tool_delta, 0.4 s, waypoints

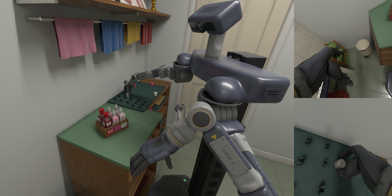R -171 641 1358, 1 100 0, -68 0 73, 42, tips 15 19 125, 23 75 126, 6 75 125, -10 40 66, -22 39 60. L 34 413 328, 0 100 0, 100 0 5, 96, tips 15 12 123, 21 -106 124, 4 -106 125, -13 -107 122, -28 -104 102. Base. Camera 678, 2 45 89, 100 -4 0

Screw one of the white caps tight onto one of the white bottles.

R500500500500500500489t500506500i500493500m500495500r500500500l500500500 L500500500
